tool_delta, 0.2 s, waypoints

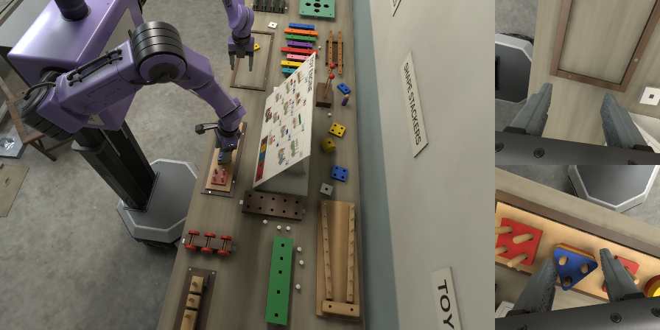R -81 890 560, -18 98 -7, -36 -1 93, 56. L -16 840 937, 0 100 0, 100 0 -8, 62. Base. Camera 950, 1 87 50, 100 -1 0

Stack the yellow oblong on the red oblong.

R504498483501498500506 L508501503500500492506 B500500500
